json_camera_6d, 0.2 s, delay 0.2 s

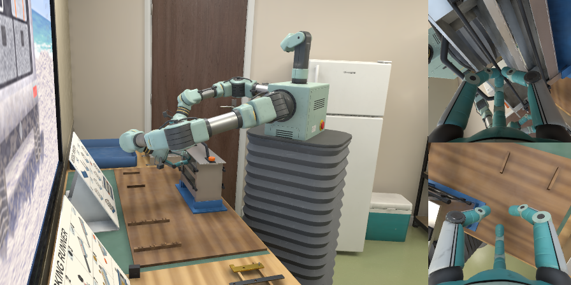R -201 7 1759, -30 93 -21, -21 15 96, 38, tips 0 -27 146, 23 14 146, -24 14 146. L -113 67 1524, 87 31 38, -38 92 12, 2, tips 0 12 146, 6 -5 146, -6 -4 146. Base. Camera 611, 4 -97 -23
{"right": {"position": [-0.201, 0.007, 1.759], "rotation": [-0.931, -0.332, -0.154, -0.214, 0.154, 0.965], "gripper": 0.038, "thumb": [0.000, -0.027, 0.146], "index": [0.023, 0.014, 0.146], "middle": [-0.024, 0.014, 0.146]}, "left": {"position": [-0.113, 0.067, 1.524], "rotation": [0.315, 0.249, -0.916, -0.379, 0.918, 0.119], "gripper": 0.002, "thumb": [0.000, 0.012, 0.146], "index": [0.006, -0.005, 0.146], "middle": [-0.006, -0.004, 0.146]}, "base": [0.000, 0.000, 0.000]}

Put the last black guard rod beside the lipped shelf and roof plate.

{"right": {"position": [-0.201, 0.007, 1.759], "rotation": [-0.931, -0.332, -0.154, -0.214, 0.153, 0.965], "gripper": 0.038, "thumb": [0.000, -0.026, 0.146], "index": [0.023, 0.014, 0.146], "middle": [-0.024, 0.015, 0.146]}, "left": {"position": [-0.113, 0.073, 1.526], "rotation": [0.315, 0.249, -0.916, -0.380, 0.917, 0.119], "gripper": 0.000, "thumb": [0.000, 0.003, 0.142], "index": [-0.006, 0.003, 0.139], "middle": [0.005, 0.003, 0.139]}, "base": [0.000, 0.000, 0.000]}
